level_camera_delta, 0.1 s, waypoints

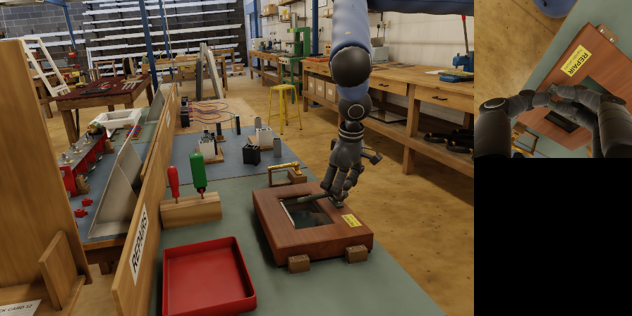R 259 440 838, -2 98 21, -76 12 -64, 8, tips 0 -16 158, 15 15 160, -15 14 160. Base. Camera 494, -3 35 94, 100 9 0

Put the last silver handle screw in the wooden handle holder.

R499518504500501500499t500500500i500500500m500501500 B500500500
